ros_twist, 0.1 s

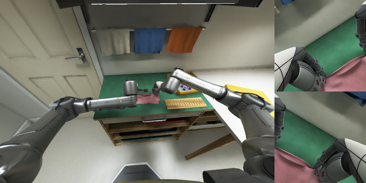R 620 -178 42, 10 10 -99, 99 -3 10, 0, tips 19 50 132, 24 62 135, 5 58 134, -11 56 131. L 624 -29 41, 10 -10 -99, -99 0 -10, 0, tips 19 -50 132, 23 -62 136, 7 -59 134, -11 -55 132. Base. Head -4 45. Camera 137 -6 566, 70 -4 -72, -6 -100 0

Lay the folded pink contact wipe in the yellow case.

right_twist: {linear: {x: 0.012, y: -0.007, z: 0.101}, angular: {x: 0.00, y: 0.00, z: 0.00}}
right_gripper: {position: 0.000}
right_thumb: {thumb_x: 0.000, thumb_y: 0.000, thumb_z: 0.000}
right_index: {index_x: 0.000, index_y: 0.000, index_z: 0.000}
right_middle: {middle_x: 0.000, middle_y: 0.000, middle_z: 0.000}
right_ring: {ring_x: 0.000, ring_y: -0.009, ring_z: 0.000}
left_twist: {linear: {x: 0.013, y: -0.009, z: 0.106}, angular: {x: 0.00, y: 0.00, z: 0.00}}
left_gripper: {position: 0.000}
left_thumb: {thumb_x: 0.001, thumb_y: -0.004, thumb_z: -0.010}
left_index: {index_x: 0.000, index_y: 0.000, index_z: 0.000}
left_middle: {middle_x: -0.004, middle_y: 0.012, middle_z: -0.001}
left_ring: {ring_x: 0.000, ring_y: 0.009, ring_z: 0.000}
cmd_vel: {linear: {x: 0.000, y: 0.000}, angular: {z: 0.00}}
head: {pan: 0.00, tilt: 0.00}
